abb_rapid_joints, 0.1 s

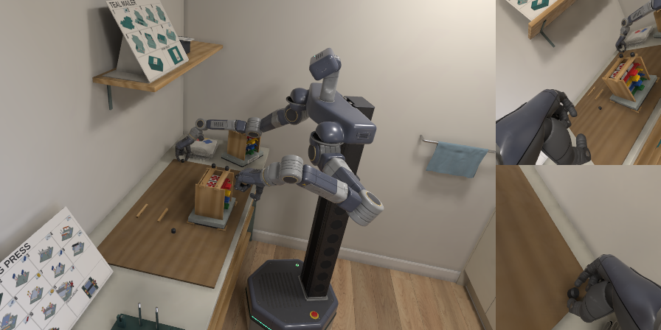R joints 45 59 -49 29 67 -51 -45, 637 -467 28, 0 0 -100, 98 19 0, 12, tips 15 27 124, 15 66 126, 6 43 74, -10 41 66, -21 40 59. L joints 96 82 -63 95 121 -80 -44, 403 378 356, 18 -19 -97, -68 68 -26, 19, tips 16 -23 107, 17 -71 107, 6 -43 74, -10 -40 66, -21 -39 60. Torso joints 619. Base. Camera 587 1375 1024, -16 -86 -48, -99 13 9
T_ROB_R: MoveAbsJ [45.1,59.0,-48.7,29.3,66.6,-50.8,-45.2], vmax, fine, tool0;
T_ROB_R: g_MoveTo 11.9;
T_ROB_R: Set_thumb [15.1,27.5,124.3];
T_ROB_R: Set_index [15.5,65.8,125.6];
T_ROB_R: Set_middle [6.2,42.9,73.8];
T_ROB_R: Set_ring [-9.8,40.6,66.4];
T_ROB_R: Set_little [-21.0,39.5,59.1];
T_ROB_L: MoveAbsJ [96.4,81.8,-63.0,95.1,121.2,-80.4,-43.5], vmax, fine, tool0;
T_ROB_L: g_MoveTo 19.0;
T_ROB_L: Set_thumb [16.4,-23.1,106.5];
T_ROB_L: Set_index [16.9,-70.7,107.5];
T_ROB_L: Set_middle [6.2,-43.4,73.9];
T_ROB_L: Set_ring [-10.0,-40.5,65.8];
T_ROB_L: Set_little [-21.4,-38.9,59.5];
Set_torso [619.1];
Set_base [0.0,0.0,0.0];

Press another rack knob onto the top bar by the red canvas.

T_ROB_R: MoveAbsJ [44.9,58.9,-48.5,28.8,66.8,-50.4,-45.6], vmax, fine, tool0;
T_ROB_R: g_MoveTo 5.9;
T_ROB_R: Set_thumb [15.1,31.3,124.3];
T_ROB_R: Set_index [15.5,59.8,125.7];
T_ROB_R: Set_middle [6.2,43.1,74.1];
T_ROB_R: Set_ring [-9.8,40.6,66.5];
T_ROB_R: Set_little [-21.1,39.5,58.8];
T_ROB_L: Set_thumb [15.9,-23.0,106.6];
T_ROB_L: Set_index [16.5,-71.5,108.3];
T_ROB_L: Set_middle [6.3,-43.4,74.0];
T_ROB_L: Set_ring [-10.0,-40.6,65.4];
T_ROB_L: Set_little [-21.1,-38.9,59.5];
Set_base [-0.1,0.2,0.0];
